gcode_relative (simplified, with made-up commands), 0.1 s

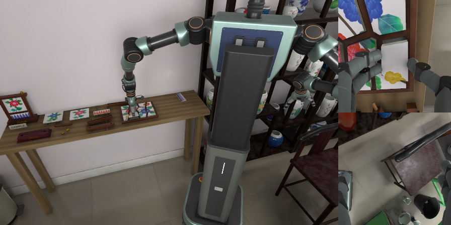R 274 -381 208, 40 -28 -87, 9 -94 34, 126, tips 0 -75 146, 12 74 147, -12 74 147. L 105 645 53, 0 0 -100, -89 -45 0, 34, tips 0 26 145, 12 -25 146, -12 -25 147. Base. Camera -965 67 946, 77 23 -60, 28 -96 0

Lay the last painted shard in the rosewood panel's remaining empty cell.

T2 G91 G1 X0.1 Y-0.1 Z-1.6 A0.6 B-1.0 C-0.3 S19.7
